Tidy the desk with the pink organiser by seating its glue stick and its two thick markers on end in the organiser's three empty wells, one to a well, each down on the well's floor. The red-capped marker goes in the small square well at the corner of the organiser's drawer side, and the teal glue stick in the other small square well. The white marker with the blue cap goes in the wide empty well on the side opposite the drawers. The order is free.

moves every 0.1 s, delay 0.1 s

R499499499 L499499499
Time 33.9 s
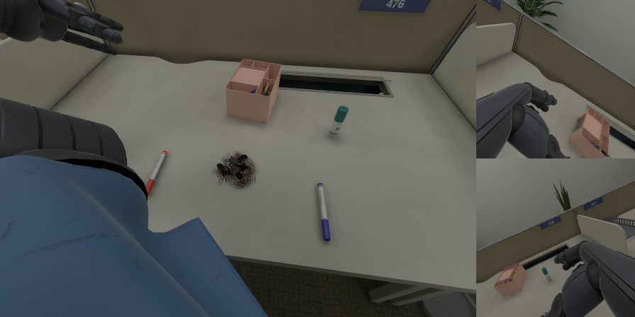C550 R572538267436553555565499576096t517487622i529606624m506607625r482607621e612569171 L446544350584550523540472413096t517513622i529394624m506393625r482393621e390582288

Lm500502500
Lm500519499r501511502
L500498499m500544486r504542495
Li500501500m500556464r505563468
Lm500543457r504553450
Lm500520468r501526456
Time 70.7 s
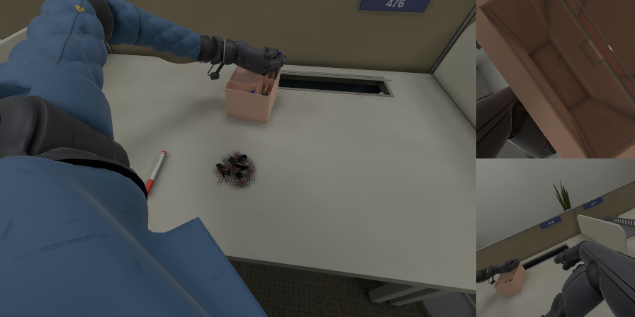C550 R572538267436553555565499576096t517487622i529606623m506607625r482607621e612569171 L529586411578511561439494579013t517470624i525440625m506441625r486457556e434537350

Lt500503500i501494500r500503506
Lt500501500m500495500r500503507
Lr500501506
L494496494t500502500i500497499m500496500r500500504
L485492487r500500503
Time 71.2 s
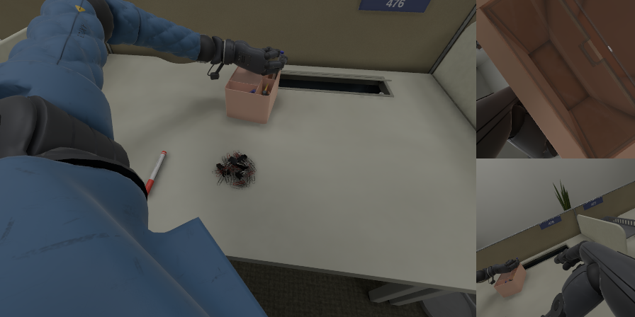C550 R572538267436553555565499576096t517487622i529606623m506607625r482607621e612569171 L528585410579511561439494579022t517473624i525434625m506434625r487460565e433537349

L479482483i500497500
L480470484
L485465487t500501500
L491468491
L495476495
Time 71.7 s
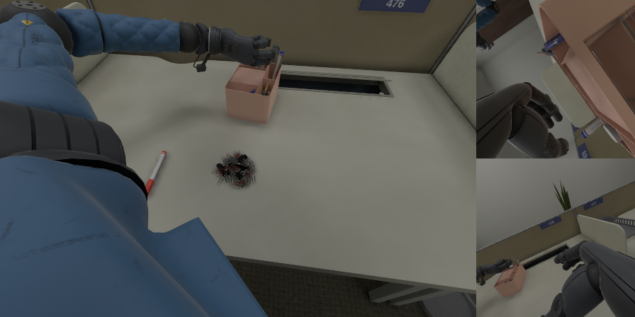C550 R572538267436553555565499576096t517487622i529606623m506607625r482607621e612569171 L520572404578511561439494579027t517475623i526431625m506431625r487460567e415544341

L497487497
L499494497
hold
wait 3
L498498498
L498497497
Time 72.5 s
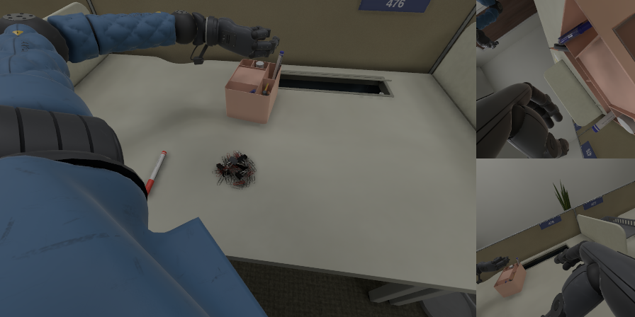C550 R572538267436553555565499576096t517487622i529606624m506607625r482607621e612569171 L519569403578511561439494579027t517475623i526431625m506431625r487460567e414546341

hold
hold
L505494488497503503500t500501500i500499500m500499500
L511490477493506507500
L515485465490508511500
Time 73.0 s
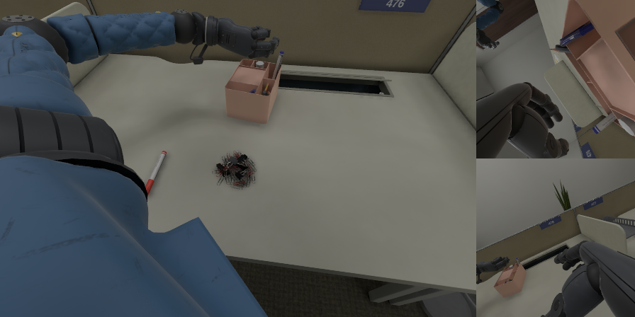C550 R572538267436553555565499576096t517487622i529606623m506607625r482607621e612569171 L521568400580516558442495581028t517475623i526431625m506431625r487460567e414545341

L514483458487508514500
L506484455485507518500
L495487456484505521500
L481492461484501522500
L470497467484497523500
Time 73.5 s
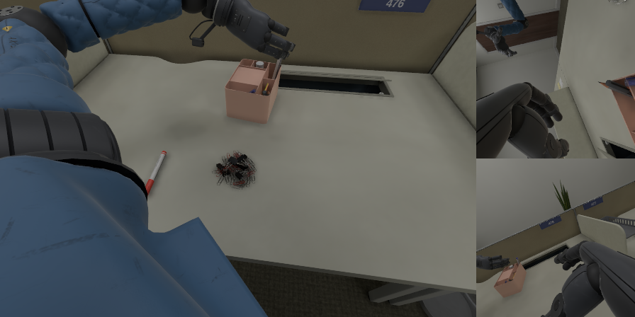C550 R572538267436553555565499576096t517487622i529606623m506607625r482607621e612569171 L523563378575553540453500588029t516476623i526430625m506430625r487460567e414545340

L461503473485493522500e491513494
L456507478486490520500
L452511481487488518500
L451513483488487517500
L451517483488485515500
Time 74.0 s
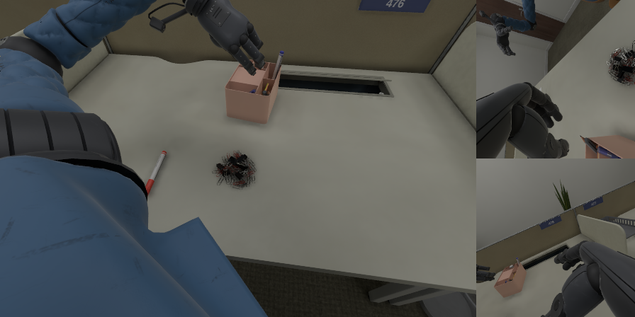C550 R572538267436553555565499576096t517487622i529606624m506607625r482607621e612569171 L500568366543585532438502578029t516476623i526430625m506430625r487460567e407557334

L451519483488483513500
L452521482488483512500
L453523480488482511500
L455525478488481509500e482524464
L458527476488480507500
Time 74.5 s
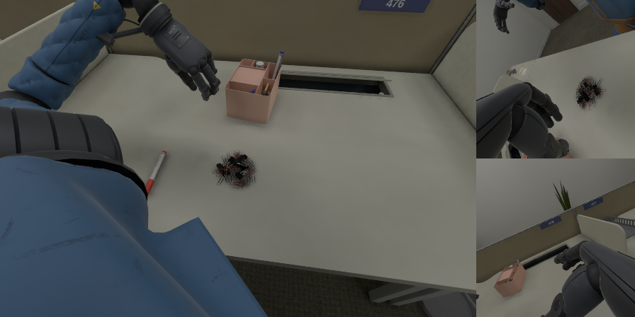C550 R572538267436553555565499576096t517487622i529606623m506607625r482607621e612569171 L473580356514597521416500554029t516476623i526430625m506430625r487460567e399574318

L461528473488480506500
L464529472488480505500
L469533475490482503500
L476535479492485502500
L486532486495491501500
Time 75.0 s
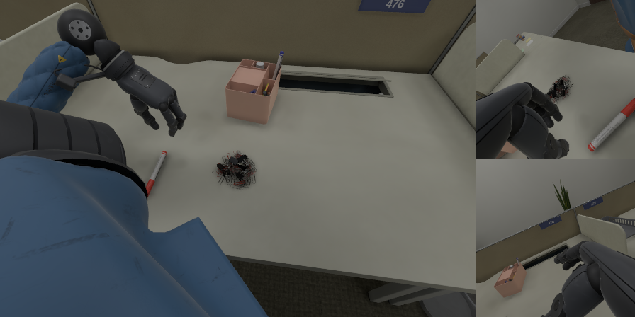C550 R572539267436553555565499576096t517487622i529606623m506607625r482607621e612569171 L453598342501600504402500520029t516476623i526430625m506430625r487460567e393586292

L494525493497496501500
L499513498
L500503499
hold
hold
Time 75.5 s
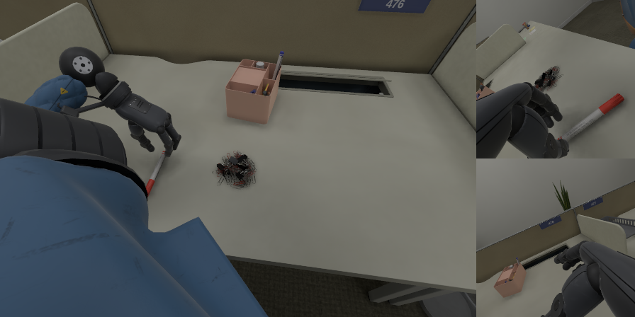C550 R572539267436553555565499576096t517487622i529606623m506607625r482607621e612569171 L451607340500600499401500514029t516476623i526430625m506430625r487460567e393588287

hold
hold
L500499501
hold
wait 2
L499502499501497499500
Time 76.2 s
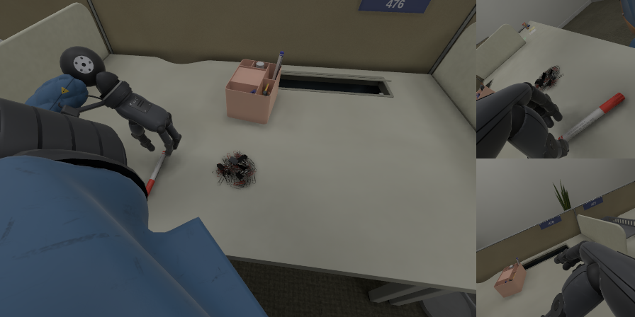C550 R572539267436553555565499576096t517487622i529606623m506607625r482607621e612569171 L451607340500600500401500514029t516476623i526430625m506430625r487460567e393588287

L497506499501495499500
L497508499500496500500
L498510499500498500500
L499510499
L500508499
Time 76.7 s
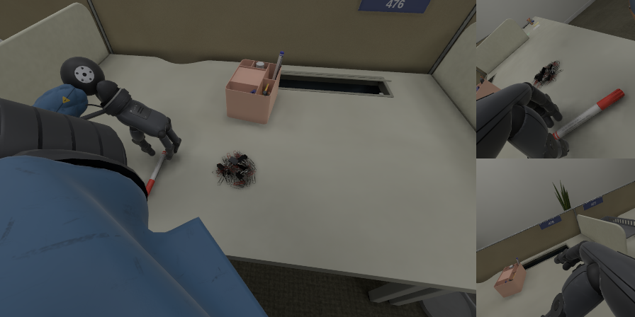C550 R572539267436553555565499576096t517487622i529606623m506607625r482607621e612569171 L450612340501600500400501509029t516476623i526430625m506430625r487460567e394590283

L500504499
hold
Lt500497500i500504500m500503500
Lt500495500i499506500m500505500
Lm500505500
Lt500495500i499507500m500505500
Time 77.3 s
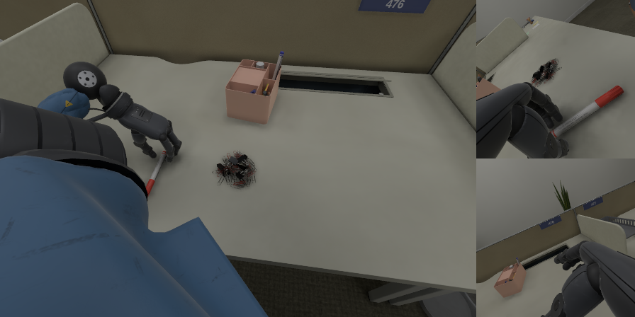C550 R572539267436553555565499576096t517487622i529606623m506607625r482607621e612569171 L450613340501600500400500509023t516474624i525434625m506434625r487460567e394591283

Lt500496500i499506500m500505500
Lt500495500i499507500m500505500
Lt500495500i499507499m500505500
Lt500495500i499507499m500505500
Lt500497500i500504500m500505500
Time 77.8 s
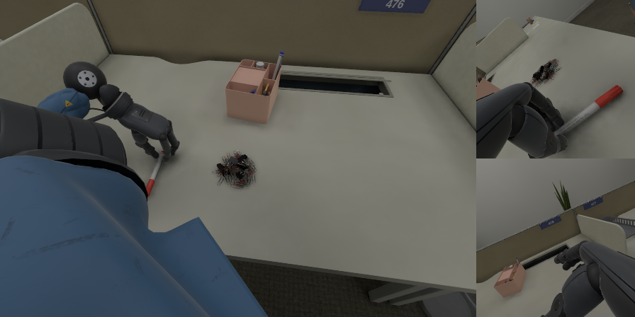C550 R572539267436553555565499576096t517487622i529606623m506607625r482607621e612569171 L450613340501600500400501509010t516468624i524443625m506441625r487460567e394591283

Lt501500500i500501500m500506500
Lt501495499i500503499m500502499
Lt501490497i500506498m500503498r500500498
Lt502484495i499508497m500504496r500500497
Lm500505497
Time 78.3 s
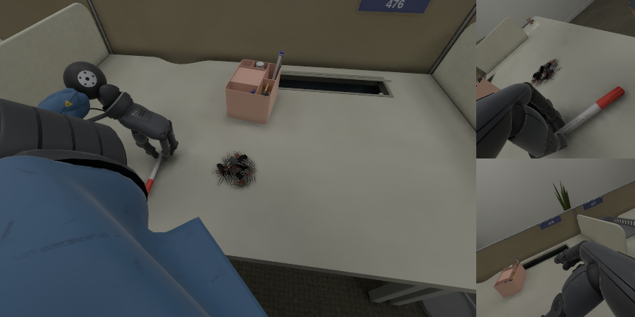C550 R572539267436553555565499576096t517487622i529606623m506607625r482607621e612569171 L450613340501600500400501509007t516467624i524444625m506444625r487460566e394591283

Li499509497m500506497r500500497
Lr500500497
hold
Lr500500497
hold
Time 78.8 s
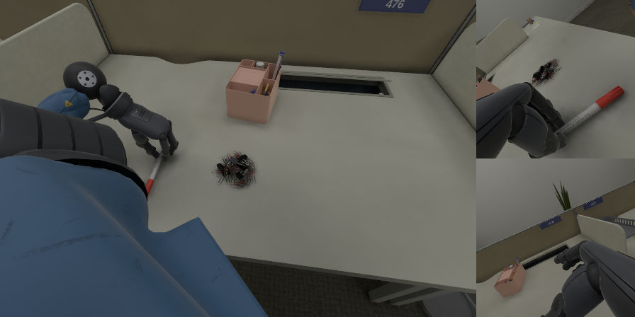C550 R572539267436553555565499576096t517487622i529606623m506607625r482607621e612569171 L450613340501600500400501509006t516467623i524444625m506444624r487460561e394591283

L499498499
L500487500501500500500r500499498
L502472503503500500500
L509460511507500499500
L516454520512501497500r500499498
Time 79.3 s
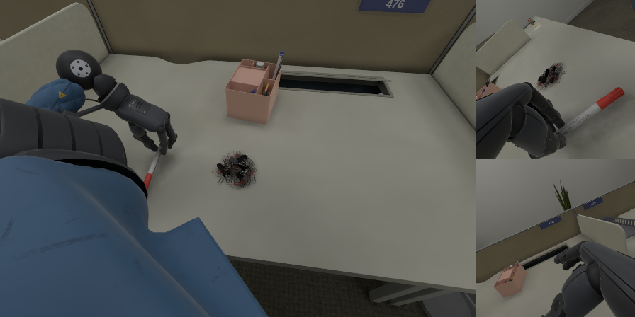C550 R572539267436553555565499576096t517487622i529606623m506607625r482607621e612569171 L452603343501600505400501509006t516467624i524444625m506444624r487459558e393588288

L521454527516502496500
L523456531518501496500
L524458533519501496500
L524459533520502496500
L525460533520502495500
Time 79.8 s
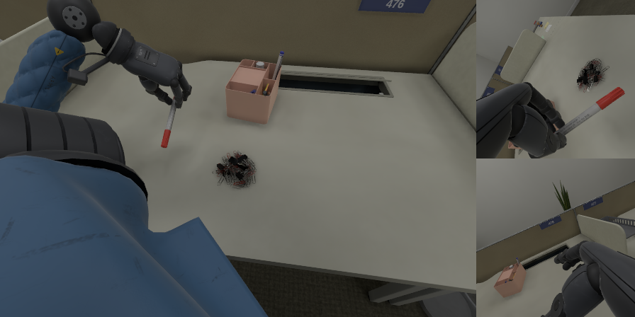C550 R572539267436553555565499576096t517487622i529606623m506607625r482607621e612569171 L465580361509592537401504513006t516467624i524444625m506444624r487458556e397582307

L526463534521502495500
L526466536522502495500
L527470537522501495500
L528474538522501495500
L529479539523502495500
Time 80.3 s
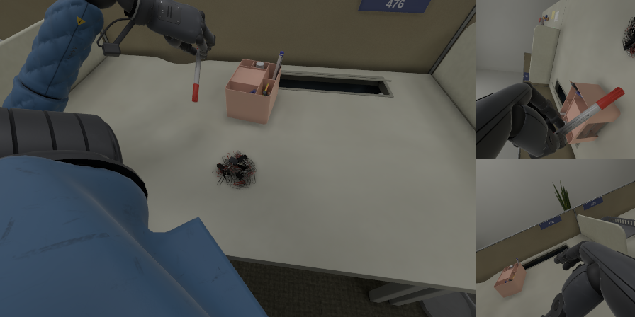C550 R572539267436553555565499576096t517487622i529606623m506607625r482607621e612569171 L480562383517570570402506518006t516467624i524444625m506444624r487458556e402575321

L529484541524502495500
L529489542525502495500e507491513
L530494542525502495500e506491512
L530497542524502494500e509490514
L528500540523502494500e511488516
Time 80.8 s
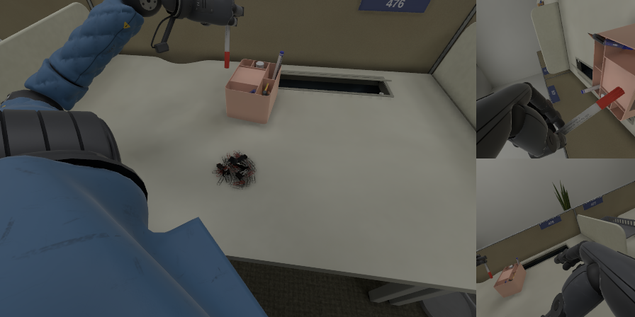C550 R572538267436553555565499576096t517487622i529606623m506607625r482607621e612569171 L497555407525531592403506524006t516467624i524444625m506444624r487458556e406570328

L525504536521502495500
L517513524515502497500
L508517511508501499500
L502513503
Lt501486496i499510496m500505498r500499500
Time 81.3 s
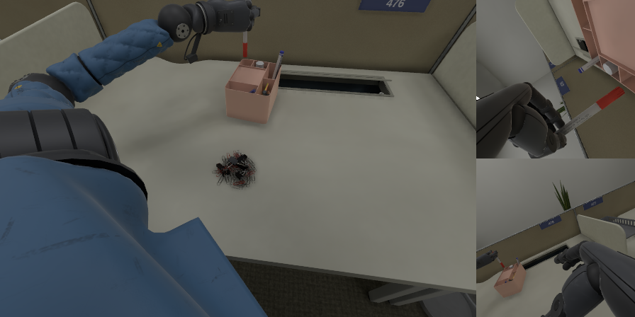C550 R572538267436553555565499576096t517487622i529606623m506607625r482607621e612568171 L505559419528509596404504528006t516467624i524444625m506444624r487458556e409567332

hold
hold
hold
L499499498
hold
hold
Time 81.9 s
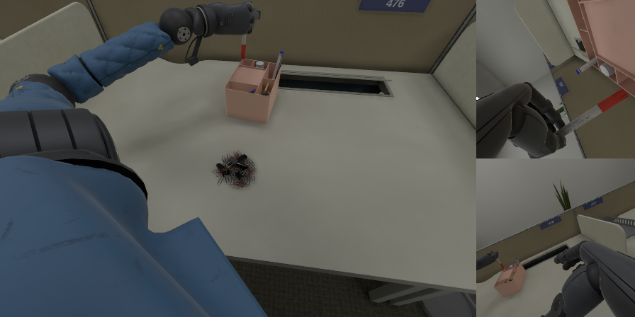C550 R572538267436553555565499576096t517487622i529606623m506607625r482607621e612569171 L505560419528509596404504528006t515467624i524445625m506444625r486457556e409567332

hold
L499499498500500496500
L499501498499500493500
L499505498498499493500
L500509498499499494500t503485496
L501520498499500496500e502508497
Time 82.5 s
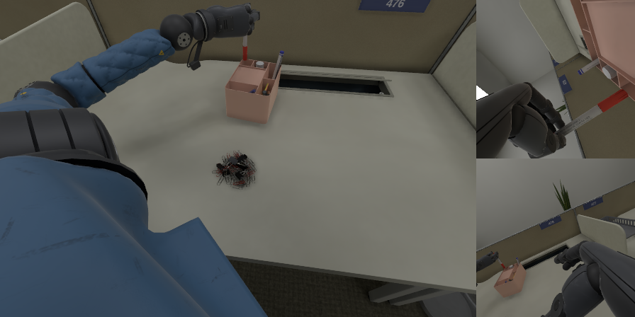C550 R572538267436553555565499576096t517487622i529606623m506607625r482607621e612569171 L505562418528508596405513527006t515467624i524445625m506444625r486457556e410573330

L500529498
L499534498
L500534498
L500528498
L500521498
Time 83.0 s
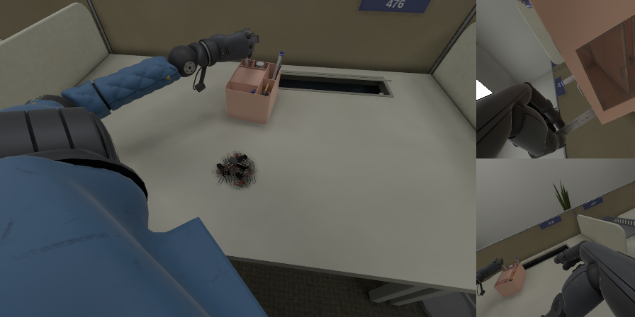C550 R572539267436553555565499576096t517487622i529606623m506607625r482607621e612569171 L505579418528508596405516527006t516467624i524445625m506444625r486457556e410576329

L499515498
L500509498
L500504499
hold
hold
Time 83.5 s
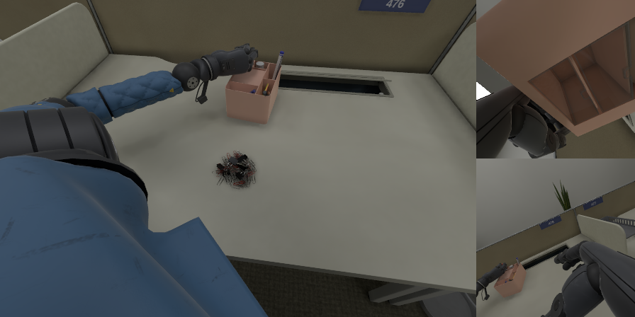C550 R572539267436553555565499576096t517487622i529606623m506607625r482607621e612569171 L505586418528508596405516527006t516467624i524445625m506444625r486457556e411576329

hold
Lt502493498i500504498m500503499
Lt501500500i500501500m500501500
Lt500501500i500499500m500499500
Lt500501500i500498500m500498500
Lt500504500i501492500m500494500r500501502
Lt501507500i501490500m500492500r500502506
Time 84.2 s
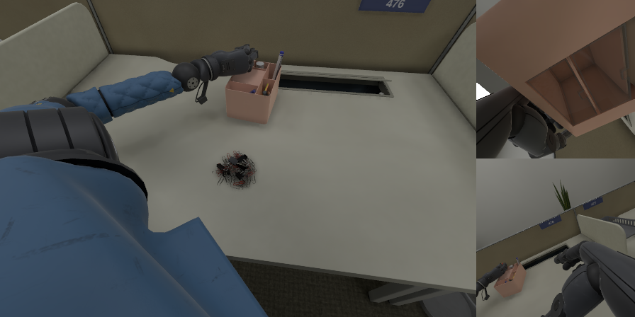C550 R572539267436553555565499576096t517487622i529606623m506607625r482607621e612569171 L505586418528508596405516527010t516468624i524442625m506441625r486457557e411576329

L499497498t501504500m500493500r500503507
Lr500502506
Lr500500505
hold
L498496492t500503500i500497500m500497500
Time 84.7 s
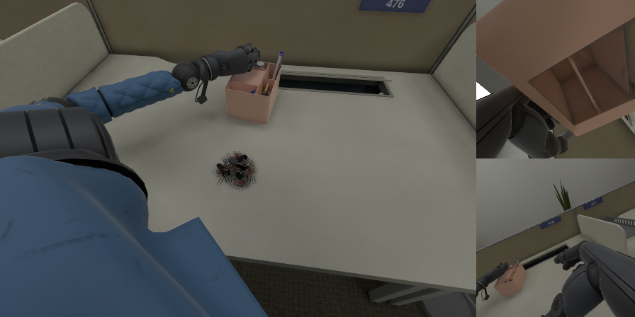C550 R572539267436553555565499576096t517487622i529606624m506607625r482607621e612569171 L505586418528508596405516527022t517472624i525434625m506434625r487460566e410576329

L494492479
L488481471
L483467469e487515475
L483463474e487504482
L486469482e490499489
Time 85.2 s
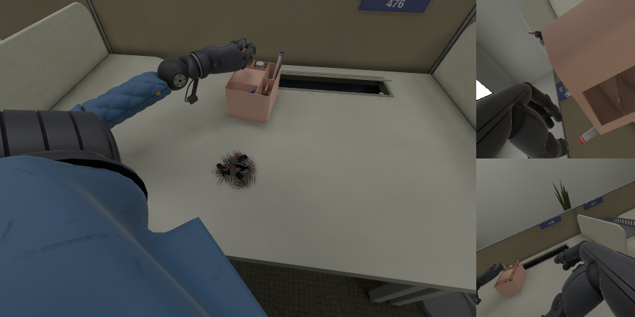C550 R572538267436553555565499576096t517487622i529606623m506607625r482607621e612569171 L499575405528508596405515527027t516475624i525432625m506432625r487459566e404584317

L491479490e495498496
L496490496e499499500
Le501500501
hold
hold
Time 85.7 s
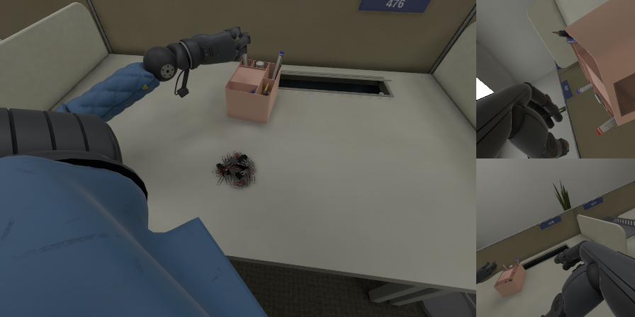C550 R572538267436553555565499576096t517487622i529606623m506607625r482607621e612569171 L497570403528508596405516527027t516475624i525432625m506432625r487459566e403583315

hold
hold
hold
hold
hold
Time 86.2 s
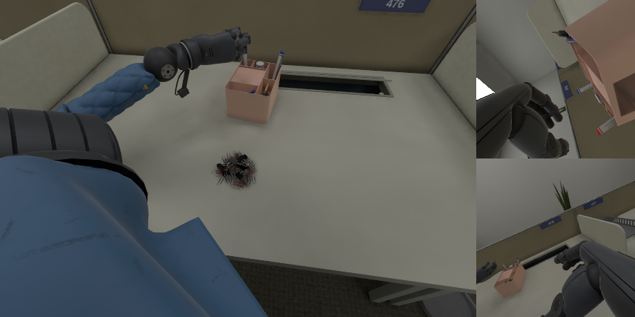C550 R572539267436553555565499576096t517487622i529606623m506607625r482607621e612569171 L497570403528508596405516527027t516475624i525432625m506432625r487459566e403583315

hold
hold
hold
hold
hold
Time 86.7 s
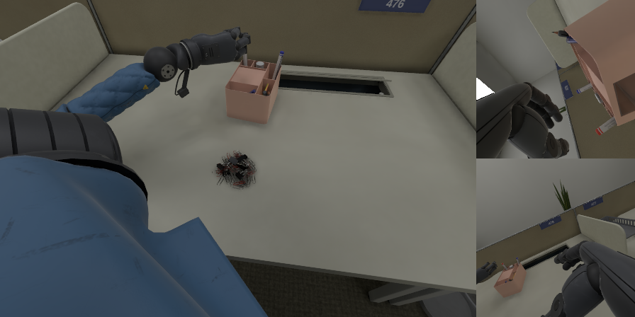C550 R572538267436553555565499576096t517487622i529606624m506607625r482607621e612569171 L497570403528508596405516527027t516475624i525432625m506432625r487459566e403583315

done
